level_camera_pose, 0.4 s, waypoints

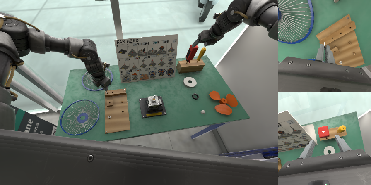R 374 436 620, -7 88 46, 99 0 15, 70. L -218 608 409, 0 100 0, 81 0 -59, 8. Camera 696, 0 85 53, 100 0 0
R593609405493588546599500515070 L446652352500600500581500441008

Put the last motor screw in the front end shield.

R593609405493588546599500515069 L451642350500600500581500441000
